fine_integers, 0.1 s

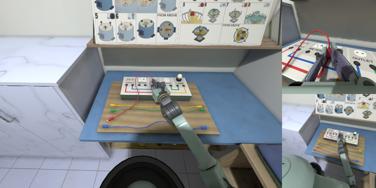R 771 -62 894, 94 30 -13, 31 -95 2, 12. Base. Camera 236 2 1346, 70 2 -72, 2 -100 0
77099,-6203,89416,-21956,-3613,-19320,1155,0,0,0

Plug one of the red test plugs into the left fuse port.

77099,-6204,88616,-22066,-3617,-19191,0,-3,0,-1
